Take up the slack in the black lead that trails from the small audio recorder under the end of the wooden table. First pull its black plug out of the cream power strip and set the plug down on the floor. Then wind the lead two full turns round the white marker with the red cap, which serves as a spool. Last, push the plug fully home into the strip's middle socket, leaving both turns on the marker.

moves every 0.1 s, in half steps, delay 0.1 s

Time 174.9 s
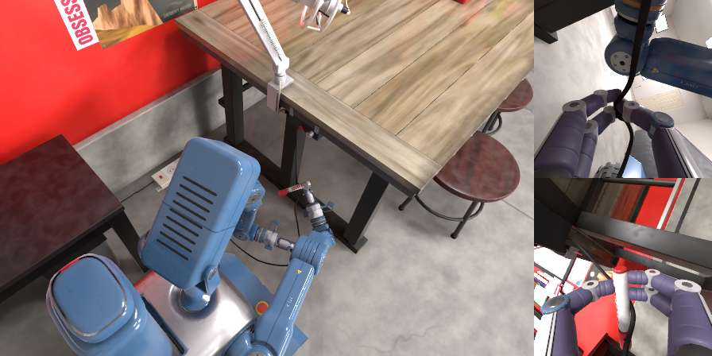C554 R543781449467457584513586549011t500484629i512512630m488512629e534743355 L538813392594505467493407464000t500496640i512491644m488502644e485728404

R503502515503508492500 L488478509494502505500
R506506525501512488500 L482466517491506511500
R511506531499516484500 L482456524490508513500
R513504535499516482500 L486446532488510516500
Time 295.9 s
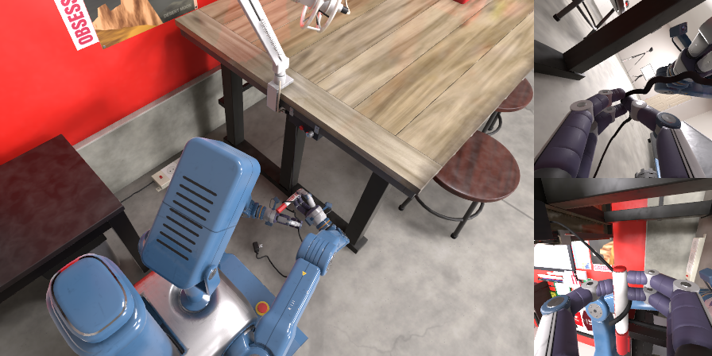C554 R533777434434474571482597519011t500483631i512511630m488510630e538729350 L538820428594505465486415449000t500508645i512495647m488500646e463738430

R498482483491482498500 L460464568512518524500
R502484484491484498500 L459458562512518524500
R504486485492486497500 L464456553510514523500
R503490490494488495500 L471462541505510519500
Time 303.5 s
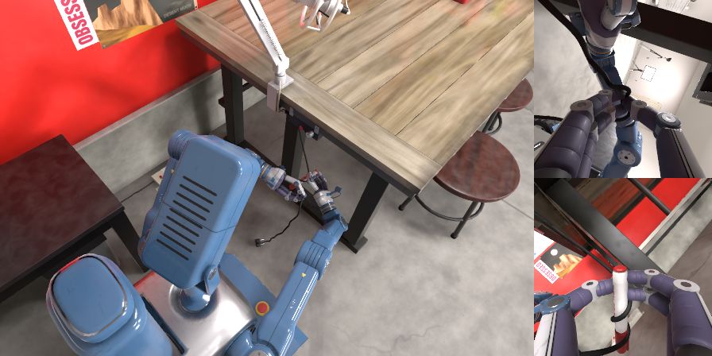C554 R551783463463476590557570542011t500483631i512511630m488510629e538748354 L536767424584524451533407512000t500508645i512495647m488500646e444694414

hold
hold
hold
R496496495498500496500 L495488506499504504500
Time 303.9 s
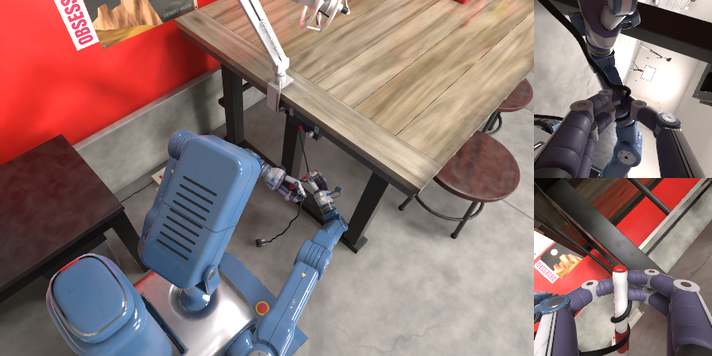C554 R551783463463476590557570542011t500483631i512511630m488510629e538748354 L536767424584524451533406512000t500508645i512495647m488500646e444694414

R498494493495498494500 L491476515498510509500
R497492490492498494500 L487466523496516512500
R498494486489496491500 L484462531496520515500
R496492479486494492500 L476460537498524516500
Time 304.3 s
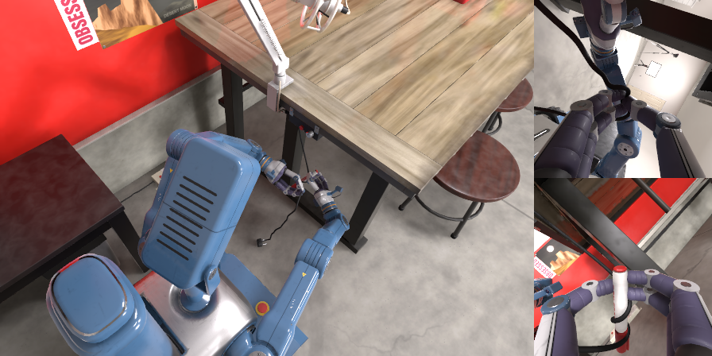C554 R551783462462482590560570539011t500483631i512511630m488510630e538745353 L534763428578528443541409511000t500508645i512495647m488500646e442695415

R497490475483492492500 L471462541498526519500
R495488471479490494500 L468468541499528517500
R493486467476488494500 L467472540502530517500
R491486463472486496500 L463482535505530514500
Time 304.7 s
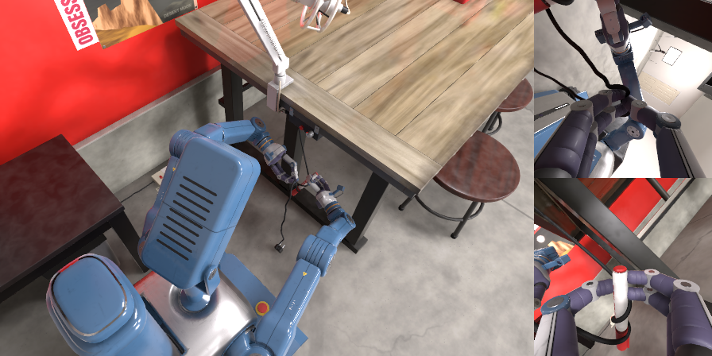C554 R551781457456496590561572533011t500483631i512511630m488510630e538735351 L528756437561536429553415502000t500508645i512495647m488500646e443699419

R489484459470484502500 L462490529507528511500
R489484459469482507500 L459500524511526506500
R489484461471482508500 L461508518512522501500
R487482465473482509500 L466514511512520497500
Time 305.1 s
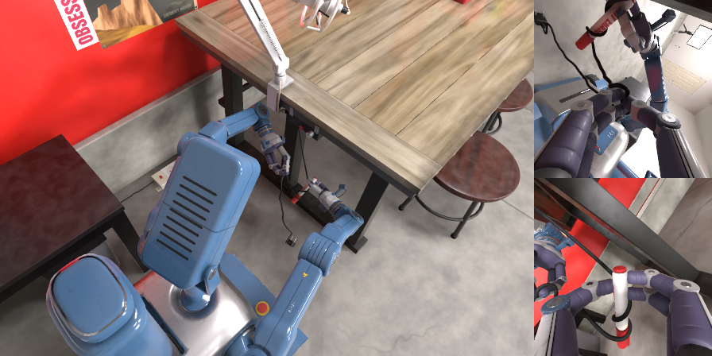C554 R549779449446513583556579524011t500483631i512511630m488510630e538724348 L519755443543545422558420486000t500508645i512495647m488500646e447706423

R487484465473484512500 L468520506513518493500
R487484467473484515500 L472524501516514489500
R487484467474484518500 L474528498517510488500
R488486473478486516500 L482528497517508485500
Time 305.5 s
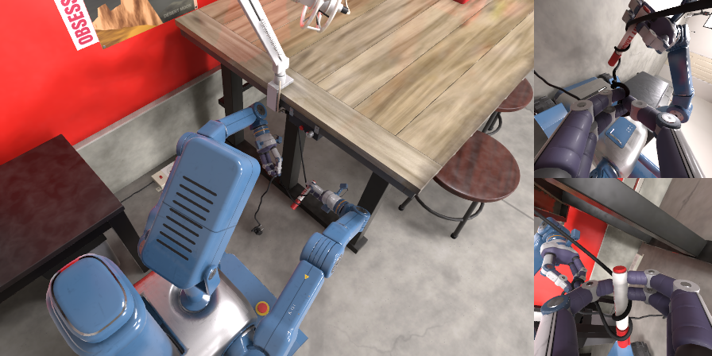C554 R546776442435523573546588513011t500483631i512511630m488510630e539719345 L513760444537551422551419471000t500508645i512495647m488500646e446707425

R489490479483488515500 L486528495514506485500
R491494483487490513500 L492522494510502487500
R494494488490492510500 L494516495509500489500
R496494492494496505500 L495508496
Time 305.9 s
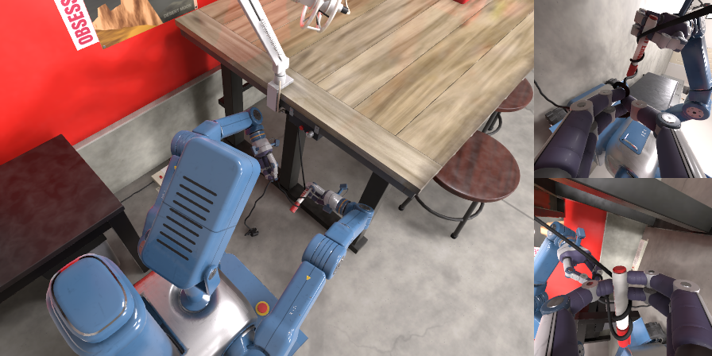C554 R544775438427525564536593505011t500483631i512511630m488510630e541720344 L511766444539553425541417462000t500508645i512495647m488500646e442705425

hold
L500500497502500501500
hold
L498498499
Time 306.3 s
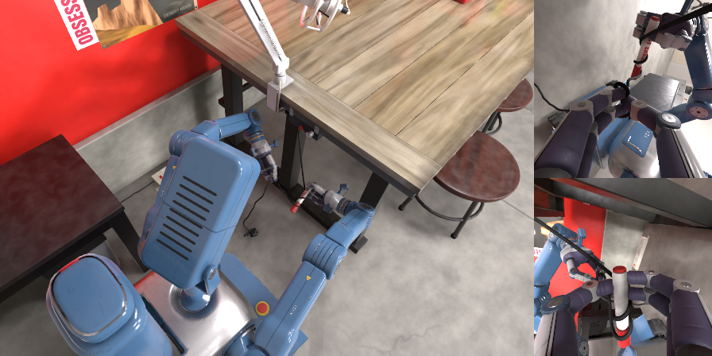C554 R544774437427525563535594504011t500483631i512511630m488510630e541720344 L511766443540554426540417461000t500508645i512495647m488500646e442704424

hold
L498498499501500498500
R495498494496498505500 L498506496504500495500
R493496489493496509500 L499516492507498491500
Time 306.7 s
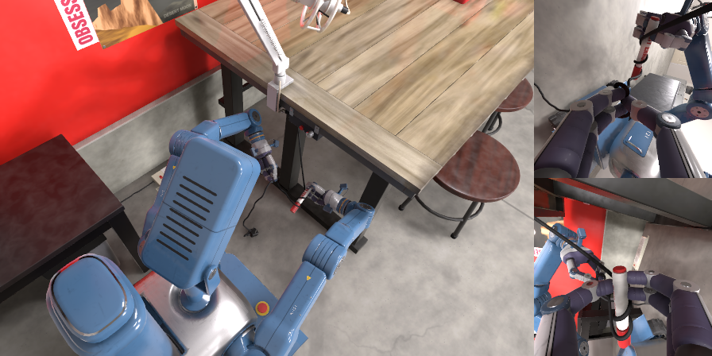C554 R544774437426524563533594503011t500483631i512511630m488510630e541720344 L511767443541555427539417460000t500508645i512495647m488500646e441704424

R493494487489494514500 L499526489511498483500
R491494485488492516500 L500530490512496479500
R489494484488492519500 L503536487512494474500
R488494486488494521500 L505540484514492473500
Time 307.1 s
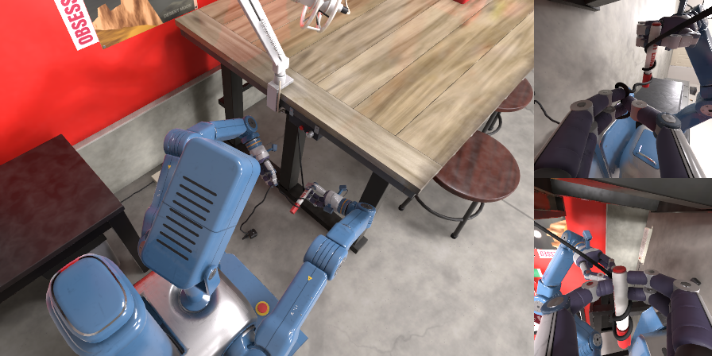C554 R543773434421521557523597496011t500483631i512511630m488510630e542722344 L512774441551553432527416454000t500508645i512495647m488500646e436702424

R490496487490496523500 L509540482513490470500
R490498490491498521500 L513540483513488470500
R492498491492500519500 L518540481510486470500
R492500491495500519500 L518536481510484470500
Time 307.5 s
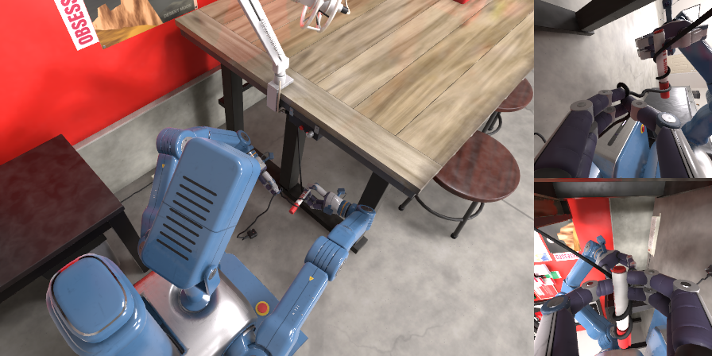C554 R541773433417513555510599490011t500483631i512511630m488510630e543724345 L515781438565547440514415449000t500508645i512495647m488500646e432702426

R492502494497502518500 L519536479510484470500
R494502495498502516500 L520532480506484472500
R492502497499504514500 L519530482504484475500
R494502498501504511500 L515524484504486478500
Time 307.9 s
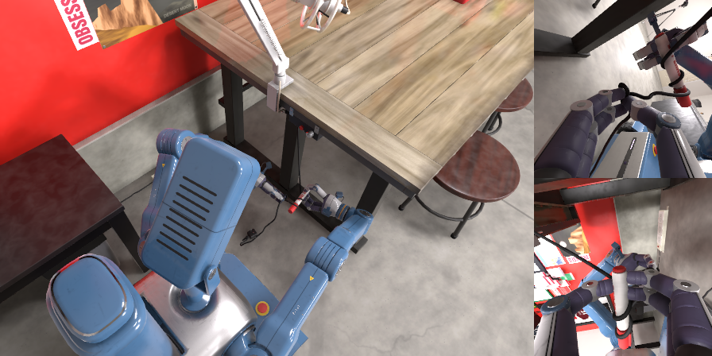C554 R540773432417504556497599488011t500483631i512511630m488510630e544726345 L520789434580535451503416445000t500508645i512495647m488500646e431705428

R495500496501504508500 L513516487505488484500
R497500498501504508500 L510512490501490488500
R497500498 L505506494501494493500
hold
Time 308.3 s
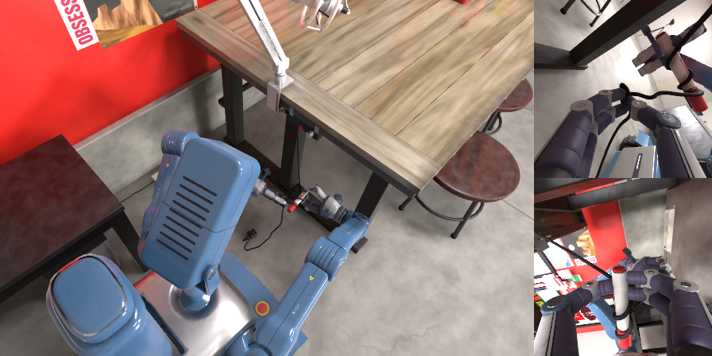C554 R539774433419498558490599489011t500483631i512511630m488510630e543727346 L523792432587526458498417444000t500508645i512495647m488500646e434708430

hold
hold
hold
hold
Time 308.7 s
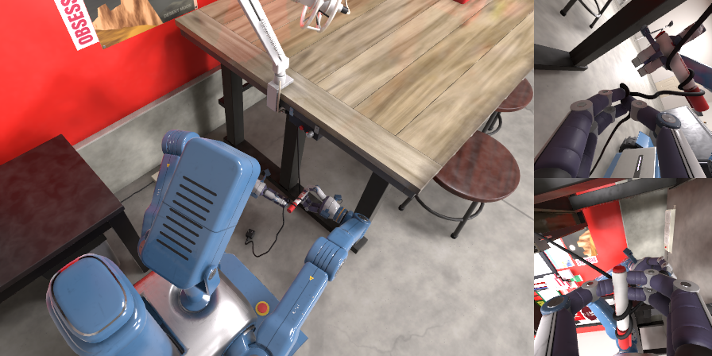C554 R539774433419498558490599489011t500483631i512511630m488510630e543727346 L523792432587526458498418443000t500508645i512495647m488500646e434708430

hold
hold
hold
hold
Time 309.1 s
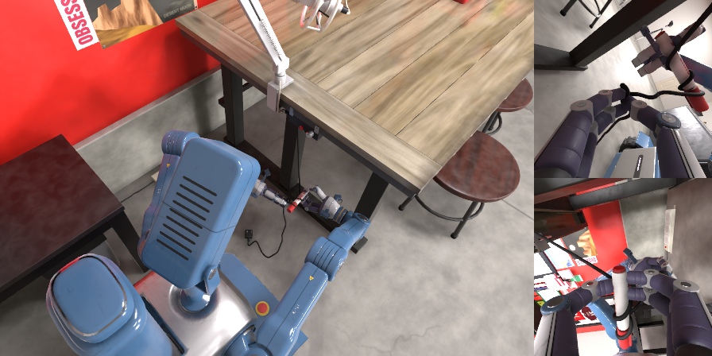C554 R539774433419498558490599489011t500483631i512511630m488510630e543727346 L523792432587526458498418443000t500508645i512495647m488500646e434708430

R498498499499502502500 L502502494501496496500
R496498502498504506500 L505506486501492488500
R496500505500506510500 L509510482501488486500
R496502505500506510500 L510512480501486483500
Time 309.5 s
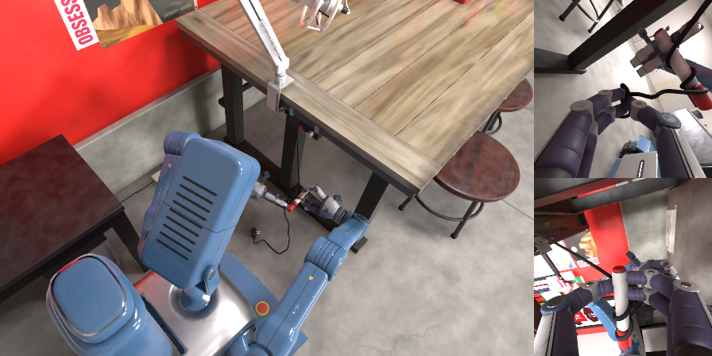C554 R539774433420495560486598489011t500483631i512511630m488510630e543728346 L524793430591520463495418443000t500508645i512495647m488500646e437710430

R496502505501510511500 L513514477499482479500
R497504508502512514500 L515516471496480476500
R498508509505514514500 L516518469496478476500
R497510510506516512500 L519518469493476477500
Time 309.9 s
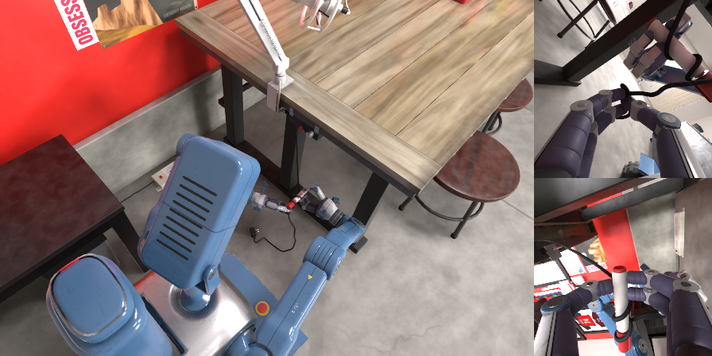C554 R539775435425489565477597491011t500483631i512511630m488510630e542729347 L527796425596506474490418443000t500508645i512495647m488500646e444714430

R499512512504520511500 L520516468492476478500
R499514514506522512500 L519512466488478480500
R501516518507524511500 L519504466483478482500
R501518521508524509500 L516496469481480485500
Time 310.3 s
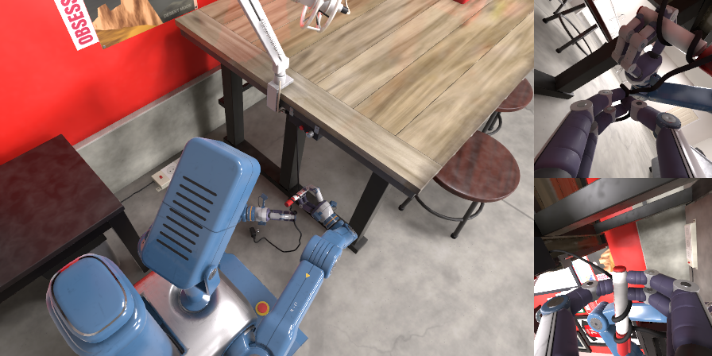C554 R540778439437479575468595499011t500483631i512511630m488510629e541730349 L531799419599490491487416448000t500508645i512495647m488500646e464722424

R502516524509522507500 L514488475480484490500
R503514522509522505500 L511486483481488492500
R504510518508518503500 L510484490482490497500
R503506512504514501500 L506486495487494500500
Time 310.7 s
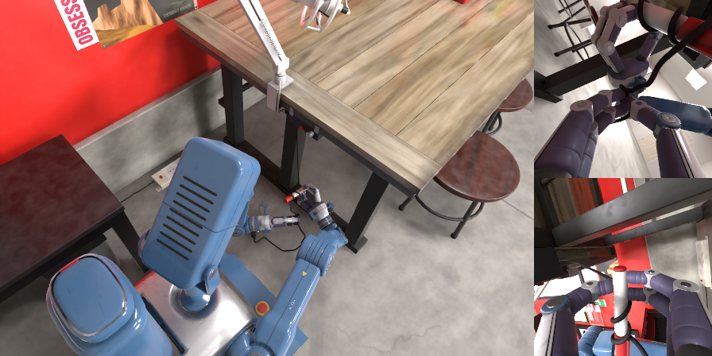C554 R541781444450472582465593511011t500482631i512511631m488510629e538735352 L534797415599483504487410458000t500508645i512495647m488500646e478726412

R501502506503508500500 L504490498493498499500
hold
R498500499500502500500 L500498500
hold
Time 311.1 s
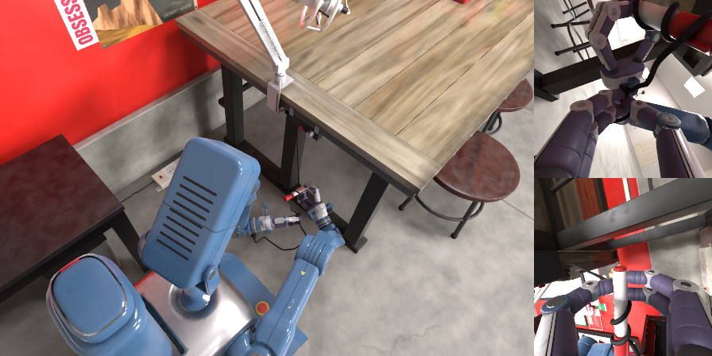C554 R542782445454470583465593514011t500482631i512511631m488510629e537737353 L535796415598483507487408463000t500508645i512495647m488500646e481724408

hold
R497498498
hold
hold
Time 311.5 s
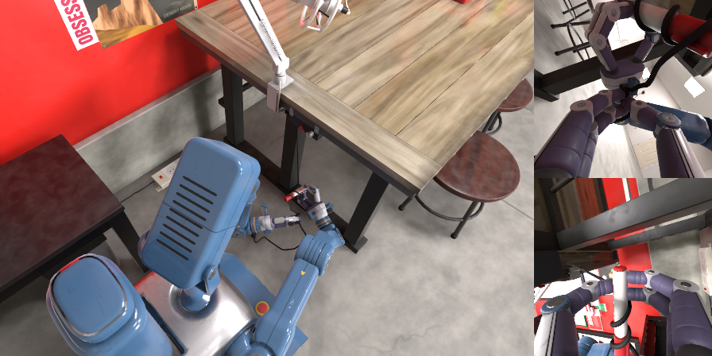C554 R541782445454470584465593514011t500482631i512511631m488510629e537737353 L535796415598483507487408462000t500508645i512495647m488500646e481724408

R497494500 L498490503t500463472
R498490503 L497484508t500470479i500523485m500520486
R496488505 L495480509t500490493i500504495m500500496
R496488505 L495480509t500510500i500487500m500482501
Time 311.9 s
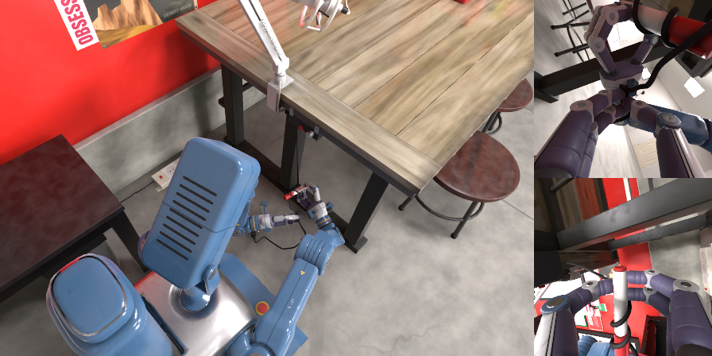C554 R541781446454470584465593514011t500483631i512511631m488510629e537736353 L534793417598483507487408462000t500507644i512494646m488499645e479722409

Lt500516501i500484500m500479501
Lt500519502i500483501m500476502
Lt500518503i500486501m500478503
Lt500505501m500483502
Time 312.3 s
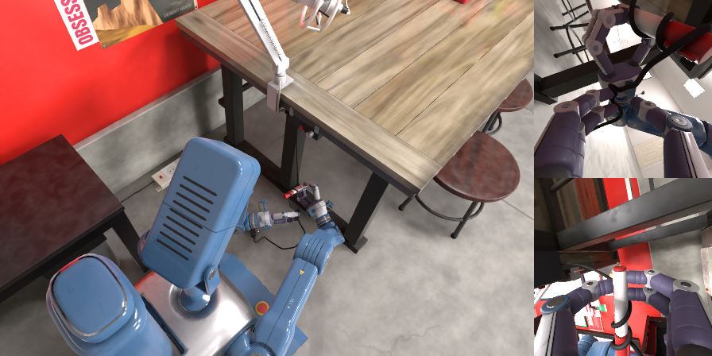C554 R541780447454470584465593514011t500483631i512511631m488510629e536735353 L534792418598483507487408462028t500524645i512475647m488481645e477720410

Lt500499500m500487502
Li500501500
Li500504500
Li500506500m500494502
Lt500499500i500508499m500495502
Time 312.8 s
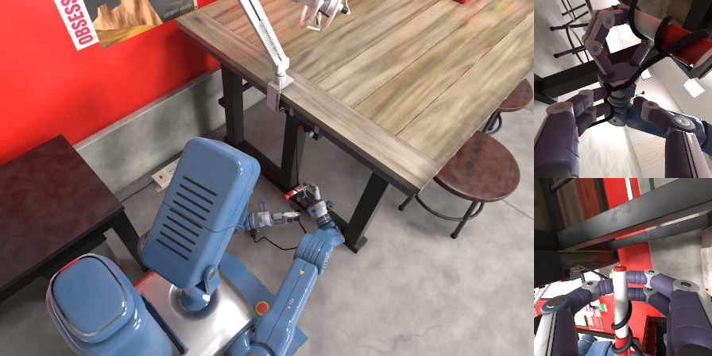C554 R541780446454470584466593514011t500483631i512511631m488510629e536736353 L534792418598483507487408462032t500523645i512472648m488475646e477720410

Li500509499m500496503
Li500509498m500496502
Li500510498m500496502
Lm500495502
R498498499499500502500 L498498499i500510498m500495502
R498498499498500506500 L493500502500504500500
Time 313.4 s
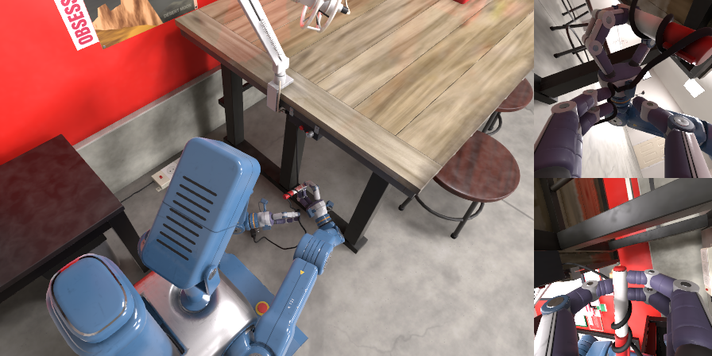C554 R541780447454470584465593514011t500483631i512511631m488510629e536736353 L534792418598483507487408462027t500522645i512476647m488479646e477720410

R496500499494498511500 L489502504500506500500i500509497
R494502498491494515500 L484502508500508500500m500492503
R494502498490494520500 L480504510500510500500
R496502499490494520500 L473508515500514500500i500508498m500491503
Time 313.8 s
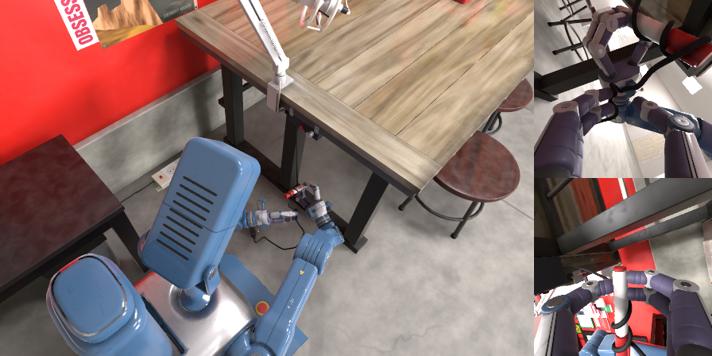C554 R541781446454470583457590508011t500483631i512511631m488510629e536736353 L531793419599484502485408463025t500522645i512479647m488481646e473721415

R496504499488494519500 L467510517500518500500
R496502499489496517500 L460512522500522500500m500491502
R494500498491496515500 L458512525500526500500m500490502
R495500496493496512500 L460512529500526500500i500504499m500494501
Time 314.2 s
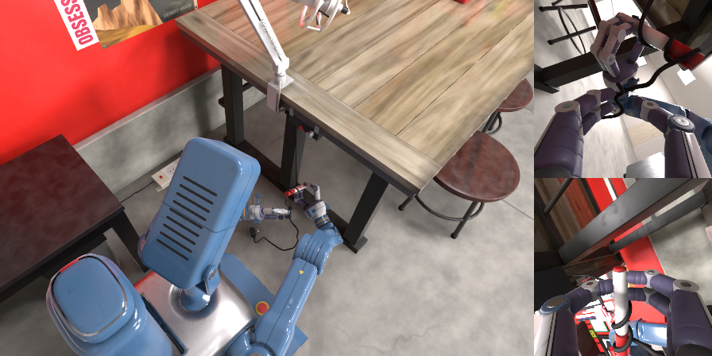C554 R540782447454470584445584500011t500483631i512511630m488510629e536736353 L524795422598483489480408466025t500522645i512483646m488476648e458723429

L465512526500522500500i500496501m500503498
R498498499 L471510521500518500500i500494501m500506498
L481506515502512501500i500494501m500506498
L489502507502506501500
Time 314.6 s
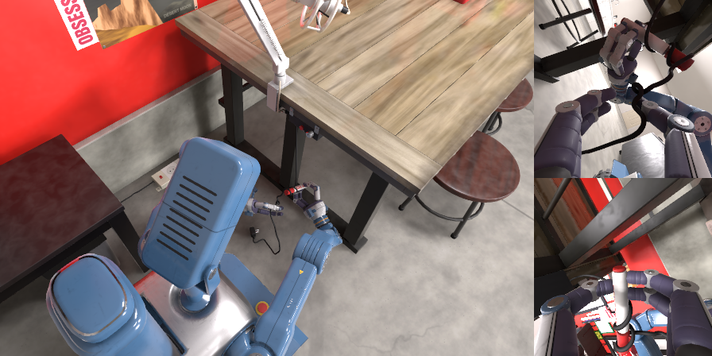C554 R540782447454470584442581497011t500483631i512511630m488511630e536736353 L517798427595483474475408469026t500522645i512481646m488476647e443728437

L496498502
hold
hold
hold
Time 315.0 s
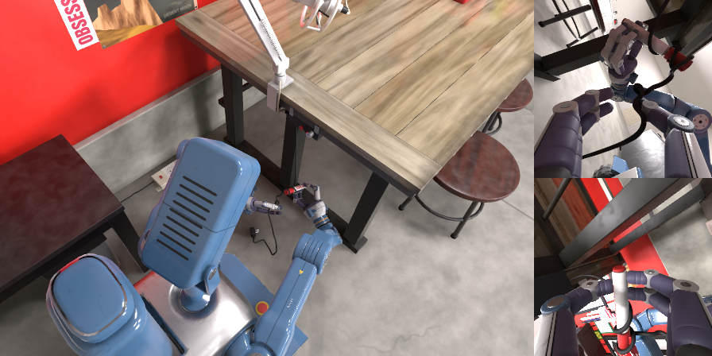C554 R540782447454470584442582497011t500483631i512511630m488511630e536736353 L516798428595484472475408469026t500523645i512479646m488479646e441728437

Lt500499500
hold
L498498499t500495500i500504500m500505500
L497494498
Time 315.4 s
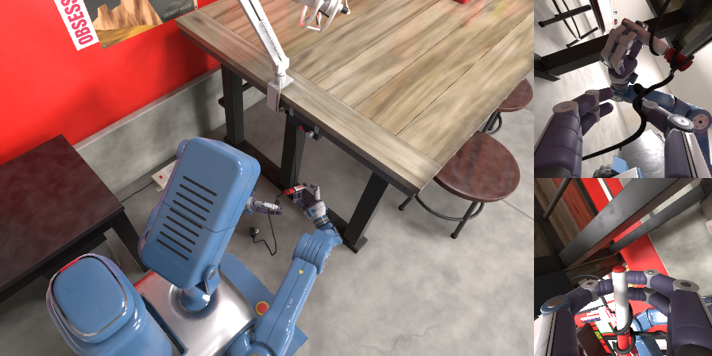C554 R540782447454470584442582497011t500483631i512511630m488511630e536736353 L516798428595484472475408469025t500522646i512480646m488480646e441728437

L495490496t500495500i500504500
L495490496t500494500i500504500m500505500
L497490498t500494500i500504500m500505500
Rt500524483i500482490m500482489 L497490498t500494499i500504500m500505500
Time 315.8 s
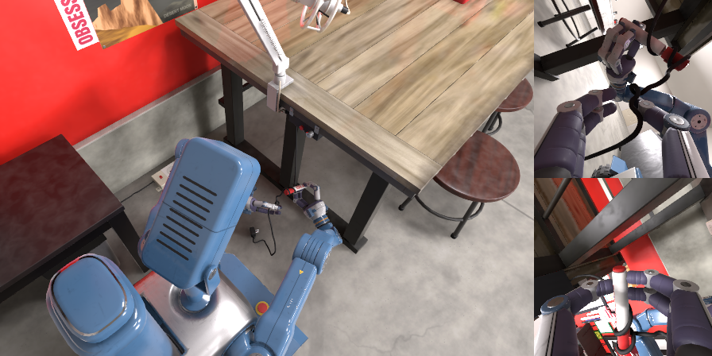C554 R540782447454470584442582497011t500483631i512511630m488511630e536736353 L516797427595484473475408469015t500517646i512484646m488485647e440727437

L497490498t500494499i500504500m500505500
L497494498t500494500i500504500m500505500
L496496502t500495500i500504500m500505500
L495496514t500495500i500504500m500505500
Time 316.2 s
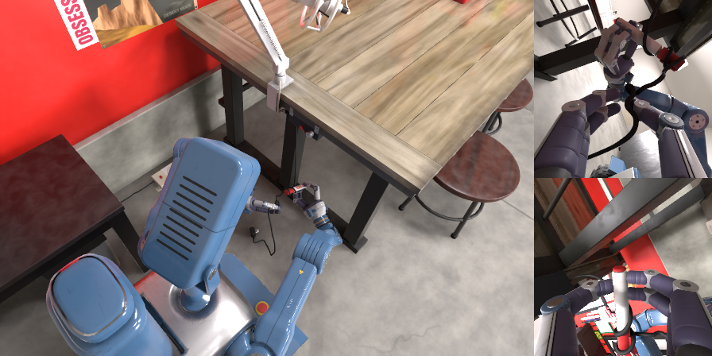C554 R540782447454470584442582497011t500483631i512511631m488511630e536736353 L515795427595484472475408469003t500510646i512489646m488491647e438726437

L496496528t500494500i500504500m500505500
L498496539t500494500i500504500m500505500
L499492547t500494500i500504500m500505500
L503486555t500495499i500505500m500505500
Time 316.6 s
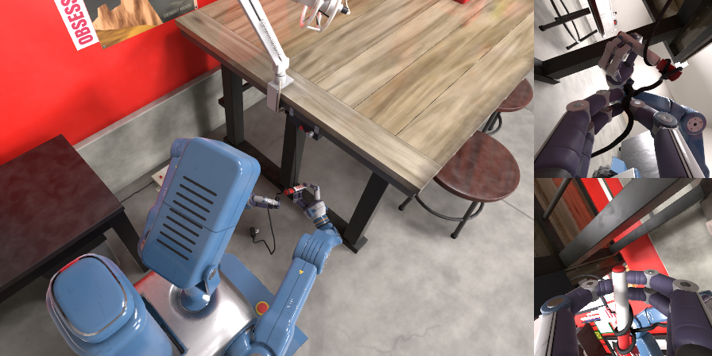C554 R540782447454470584442582497011t500483631i512511630m488511630e536736353 L515795433595484472475408469000t500506646i512493646m488495647e436727438

L509480557i500505500
L516474555i500505500
L520472549t500492496i500504498m500506497
L522472537t500477487i500515492m500518491
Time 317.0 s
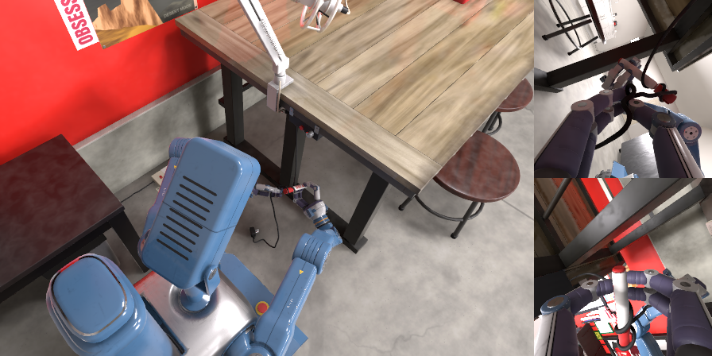C554 R540782447455471584442582497011t500483631i512511630m488511630e535736353 L518791445595484472475408469000t500506647i512496647m488497648e435726438

L522476527t500464474i500525484m500528482
L520480520t500462469i500528481m500532478
Rm500481487 L515486514t500465471
Lt500471475i500524484m500523484
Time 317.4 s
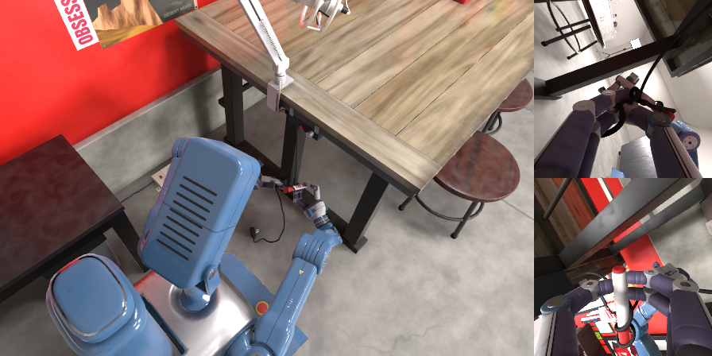C554 R540782447455471584442582497011t500483631i512511630m488511630e535736353 L522786451595484472475408469000t500493641i512502643m488510641e438725437

L500496500t500476479i500522486m500514490
hold
Lt500478480
Lt500481484
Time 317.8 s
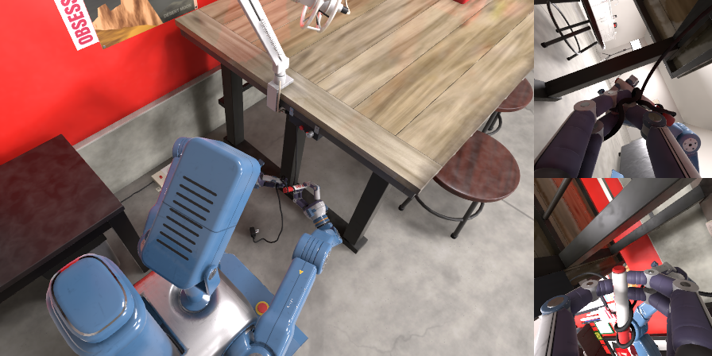C554 R540782447455471584442582497011t500483631i512511630m488511630e535736353 L523786451595484472475408469000t500487637i512504642m488513639e438724437

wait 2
R496494495502496497500 L495496496m500515489
R495490494503492492500i500483491m500481486 L492494491
R495484491504490485500 L491492485
R491482488505488481500 L489492481
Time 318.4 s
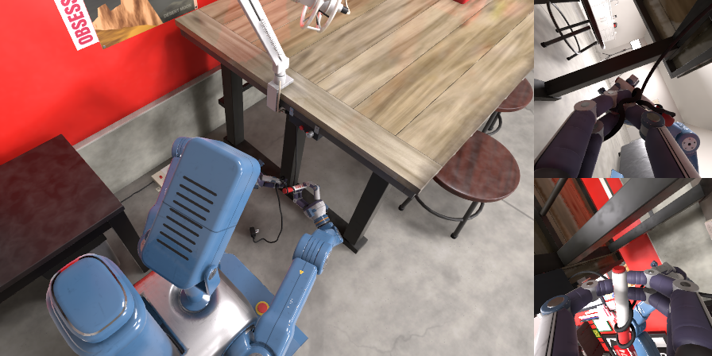C554 R539781446452471583444583497011t500483631i512511630m488511630e536736353 L522785451595484472475408469000t500487638i512504642m488512639e437724437

R487478487506484476500 L487490477t500481483
R485478486506482472500 L486490476
R487476485508482471500 L486492476
R486476482508480471500 L487494475
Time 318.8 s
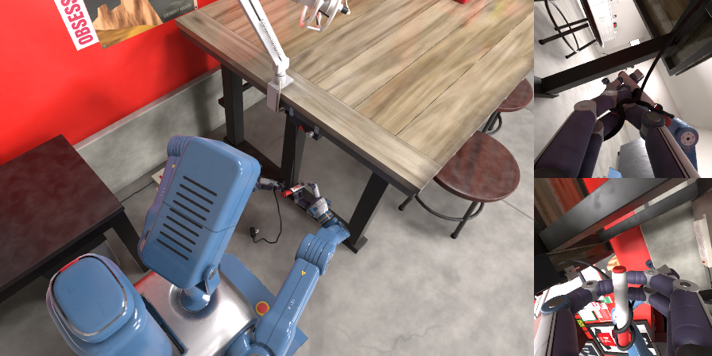C554 R537778444439477576460592496011t500483631i512511630m488510630e538733351 L520784446595484473475408469000t500487638i512504642m488512639e434721437

R485478481508480471500 L487496475
R485478481508480471500 L487496475t500482484
R483480482506482472500 L488498476
R485484483507484475500 L492498478
